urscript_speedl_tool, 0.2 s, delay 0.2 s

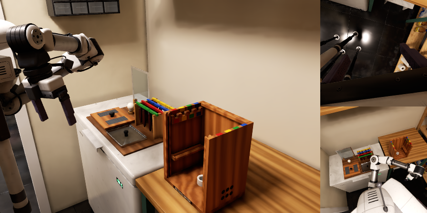R -297 297 655, 15 99 4, 86 -11 -50, 110. Base. Camera 1504, -1 38 93, 100 3 0

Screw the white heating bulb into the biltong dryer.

speedl(in_tool([0.116, 0.072, 0.136, -0.44, 0.34, 0.23]), a=5)
rq_move(93)
set_base([0.002, 0.000, 0.00])
